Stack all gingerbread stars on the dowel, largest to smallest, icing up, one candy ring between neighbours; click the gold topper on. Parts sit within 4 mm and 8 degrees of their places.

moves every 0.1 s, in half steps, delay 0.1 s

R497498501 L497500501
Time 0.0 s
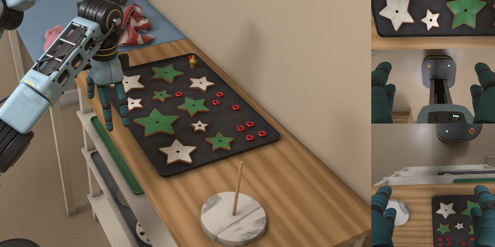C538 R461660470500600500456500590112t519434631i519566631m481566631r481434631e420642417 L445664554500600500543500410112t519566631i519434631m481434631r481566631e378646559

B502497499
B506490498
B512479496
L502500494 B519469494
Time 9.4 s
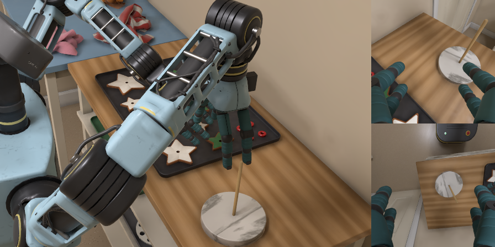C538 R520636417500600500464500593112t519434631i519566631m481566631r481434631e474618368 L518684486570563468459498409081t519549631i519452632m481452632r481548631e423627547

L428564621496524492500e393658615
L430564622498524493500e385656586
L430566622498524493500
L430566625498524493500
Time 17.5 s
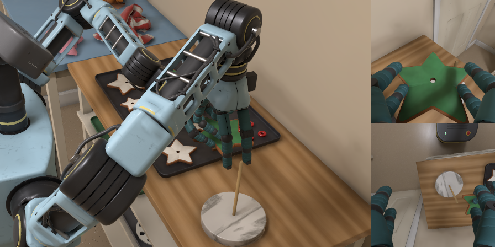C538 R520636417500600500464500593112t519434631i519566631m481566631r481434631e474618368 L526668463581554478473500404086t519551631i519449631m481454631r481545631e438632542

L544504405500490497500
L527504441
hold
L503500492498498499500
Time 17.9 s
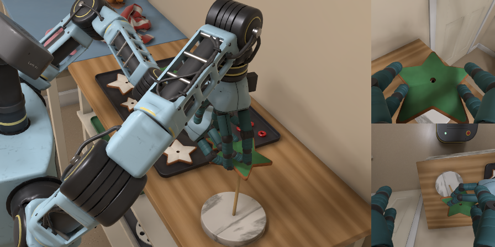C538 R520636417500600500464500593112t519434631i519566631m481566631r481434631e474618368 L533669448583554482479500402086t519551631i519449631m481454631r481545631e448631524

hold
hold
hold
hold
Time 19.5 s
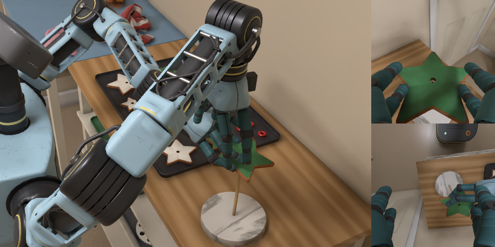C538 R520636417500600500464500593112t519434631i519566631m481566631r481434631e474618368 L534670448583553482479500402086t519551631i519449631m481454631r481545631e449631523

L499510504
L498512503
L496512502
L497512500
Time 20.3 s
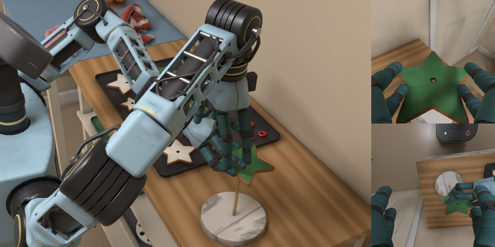C538 R520636417500600500464500593112t519434631i519566631m481566631r481434631e474618368 L534674449583552482479498402086t519551631i519449631m481455631r481545631e450633524

hold
L499514502
L499532502502500501500
L499558502
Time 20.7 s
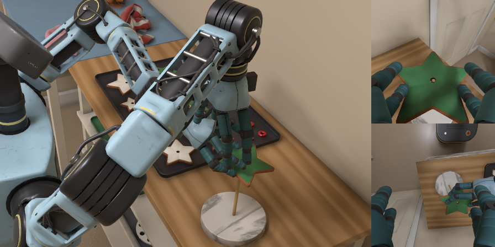C538 R520636417500600500464500593112t519434631i519566631m481566631r481434631e474618368 L534674449583552482479498402086t519551631i519449631m481455631r481545631e450633524

L497580500503500502500
L496598502503500500500e524532491
L496608502
L496614502
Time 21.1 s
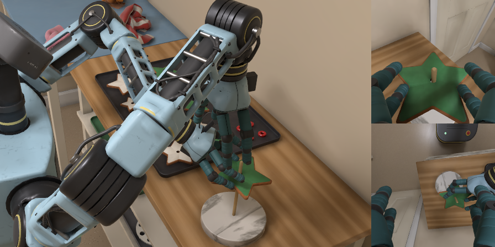C538 R520636417500600500464500593112t519434631i519566631m481566631r481434631e474618368 L535685449583553482480500402086t519551631i519449631m481455631r481545631e453637524

L496614502
L496612502
L496604502e530554487
L496588502
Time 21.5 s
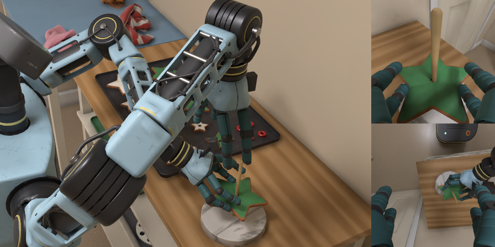C538 R520636417500600500464500593112t519434631i519566631m481566631r481434631e474618368 L535703449583553483480500402086t519551631i519449631m481455631r481546632e458645522

L496566502
L497542500
hold
hold
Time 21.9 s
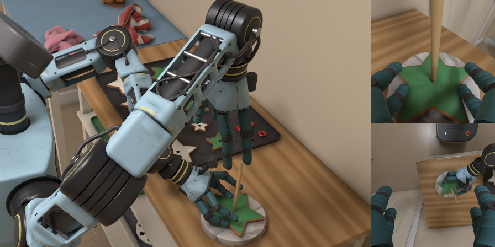C538 R520636417500600500464500593112t519434631i519566631m481566631r481434631e474618368 L535716449583553483479500402086t519551631i519449631m481455632r481546632e461652521

Lm500505499r500494499
Lm500508499r500492499
Lm500509499r500491499
Lm500510500r500489500
Lt500502500i500498500m500507501r500492501
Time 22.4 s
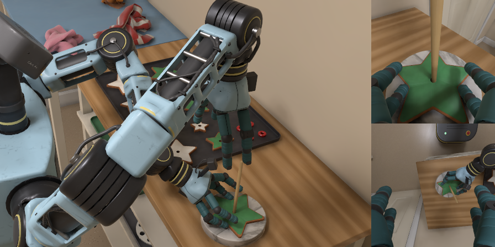C538 R520636417500600500464500593112t519434631i519566631m481566631r481434631e474618368 L535716449583552483480500402086t519551631i519449631m481455631r481546631e462652521

Lt500507501i500493501m500497503r500502503
Lt500511500i500488500m500486502r500513502
Lt500512500i500487500m500480500r500519500
L499502502i500491499r500518498
Lr500511498
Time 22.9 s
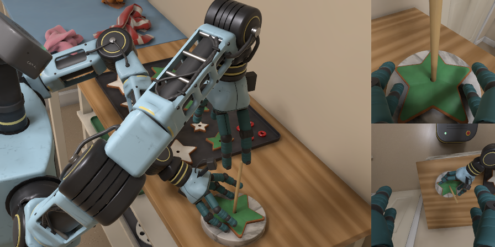C538 R520636417500600500464500593112t519434631i519566631m481566631r481434631e474618368 L534716449583552483480500402111t519564631i519437632m481443633r481558633e462652521

Lm500493498r500507498
Lm500494498
L496496502t500496500i500505500m500501499r500497500
L485480504t500488500i500512500m500511500r500488500
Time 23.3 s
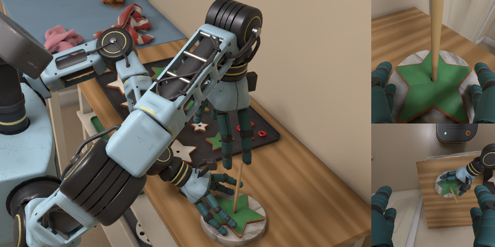C538 R520636417500600500464500593112t519434631i519566631m481566631r481434631e474618368 L535716449583553483480500402112t519566631i519434631m481433631r481567631e462652521

L471460508i500512500m500512500
L440450523500498503500t500490500i500511500m500512500r500489500
L412456544501498506500t500490500i500511500m500511500r500489500
L412470579501498508500t500489498i500511497m500511499r500489499e444456578
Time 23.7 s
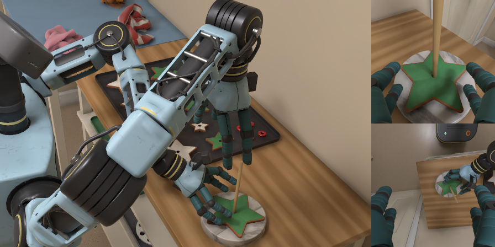C538 R520636417500600500464500593112t519434631i519566631m481566631r481434631e474618368 L529711451583553483480500402089t519553632i519447631m481446631r481554631e460649523

L431486611502498511500t500490494i500511493m500511495r500489495e432466596
L457500636504496515500t500488486i500513486m500511488r500488488e422476604
L473508648502496517500t500485483i500516483m500517482r500483482e414486603
L481510651503496520500t500487486i500513486m500514485e408490596
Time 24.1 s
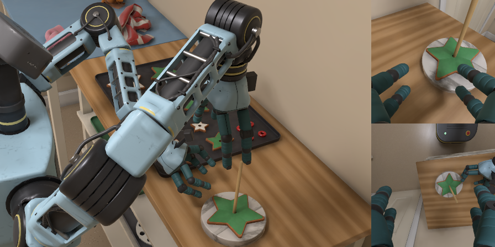C538 R520636417500600500464500593112t519434631i519566631m481566631r481434631e474618368 L519709467580558484481500402059t519538623i519462623m481460625r481539625e450643537

L483510652503496520500t500490490i500510489m500511488r500489488e405492586
L485510652503496520500t500491495i500508494m500509493r500492493e402502579
L487510653503494520500t500492497i500508496m500508495r500492495e404526580
L487512653503494520500t500497499i500503499m500508498r500493498e404550580
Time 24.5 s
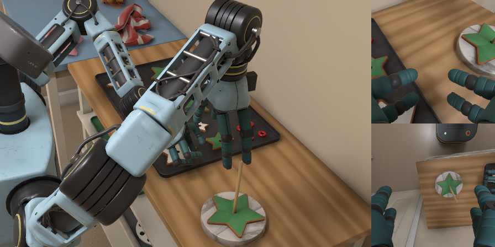C538 R520636417500600500464500593112t519434631i519566631m481566631r481434631e474618368 L517711491574566487483500402032t519523610i519475610m481475611r481525611e435642552

L487512653503494520500t500497499i500505499m500502499r500498499e408568576
L487514653503496520500i500502499m500502499r500498499e413568562
L486514655503496520500t500495498i500506497m500505497r500495497e422564546
L487514653503496520500t500499499i500502499m500503499r500497499e432552534
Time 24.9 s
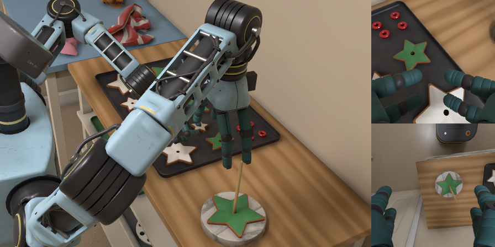C538 R520636417500600500464500593112t519434631i519566631m481566631r481434631e474618368 L515713516567573490485499401024t519520609i519480609m481479609r481521609e420651564

L487512653503494520500t500497498i500506497m500506497r500494497e442542524
L487512653504494518500t500502501i500499501m500499501r500501501
L487512653504496518500
L487512653504496518500i500497502m500497502
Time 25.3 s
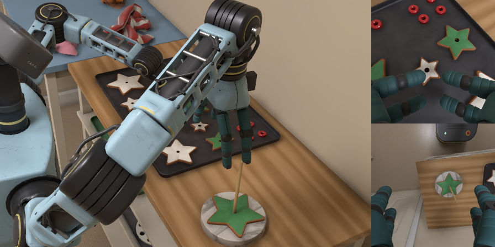C538 R520636417500600500464500593112t519434631i519566631m481566631r481434631e474618368 L513716540559580492488499401018t519518608i519483607m481483607r481517607e410658569

L487512653504496518500
L485512652504496518500
L487512650505496516500e510506500
L487510633505496514500e514500498
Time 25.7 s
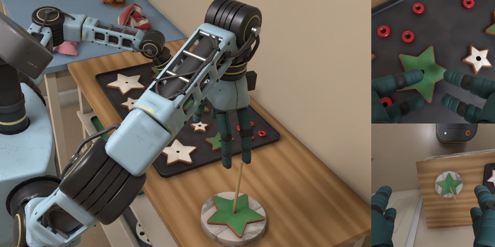C538 R520636417500600500464500593112t519434631i519566631m481566631r481434631e474618368 L511718565551586494490499401022t519519609i519481609m481481609r481519608e406662570

L490508613
L492504574504498505500
L494502541
hold
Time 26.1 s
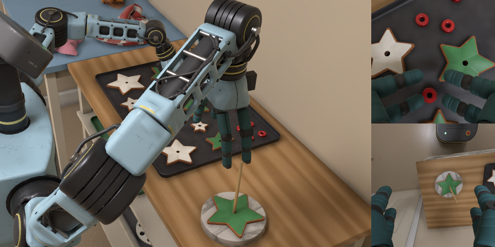C538 R520636417500600500464500593112t519434631i519566631m481566631r481434631e474618368 L509719582547588495491499400022t519519609i519481609m481481609r481519608e408662570

hold
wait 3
L500498497
L501498496
L499498494
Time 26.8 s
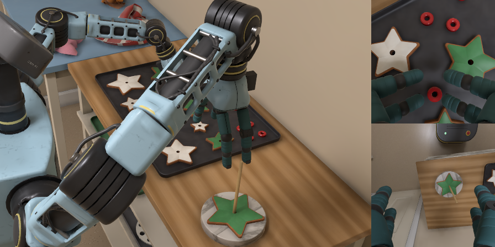C538 R520636417500600500464500593112t519434631i519566631m481566631r481434631e474618368 L509720583547588496491500400022t519519609i519481609m481481609r481519608e409662570

L499498494
hold
hold
hold
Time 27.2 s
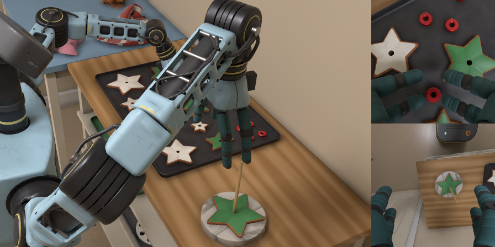C538 R520636417500600500464500593112t519434631i519566631m481566631r481434631e474618368 L509719582547588496491500400022t519519609i519481609m481481609r481519608e409662570

L497512498
L494526498
L494534498
L496534499
L498522499
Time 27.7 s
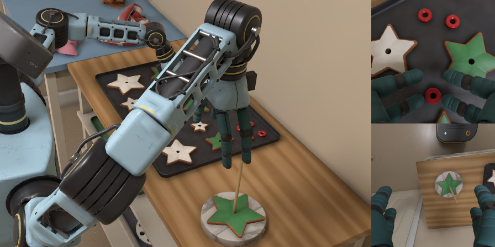C538 R520636417500600500464500593112t519434631i519566631m481566631r481434631e474618368 L509723582547588496491500400022t519519609i519481609m481481609r481519608e408663570

L498512499
hold
hold
hold
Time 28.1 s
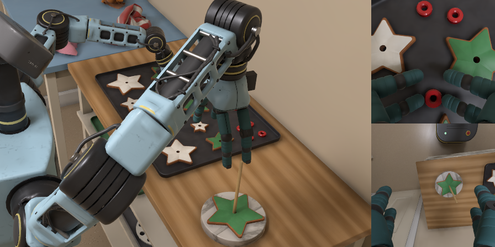C538 R520636417500600500464500593112t519434631i519566631m481566631r481434631e474618368 L509726582547588496491500400022t519519609i519481609m481481609r481519608e409664570

Lt500495500i500505500m500505500r500496500
L501498498
Lt500495500i500505500m500505500r500496500
Lt500495500i500505500m500505500r500496500
Lt500495500i500505500m500502500r500498500
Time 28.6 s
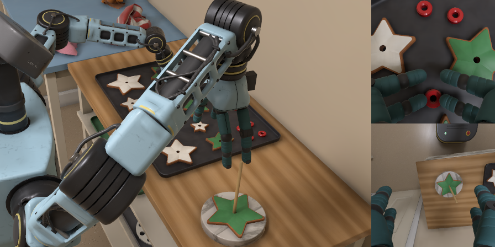C538 R520636417500600500464500593112t519434631i519566631m481566631r481434631e474618368 L509726582547588496491500400013t519515609i519485609m481485609r481516608e409664570

Lt500500499i500501499m500501499
L498498499t500500499i500502498m500503498r500497498
L498492499t500501499m500504497
L500474497t500498499i500503498m500505497r500495497
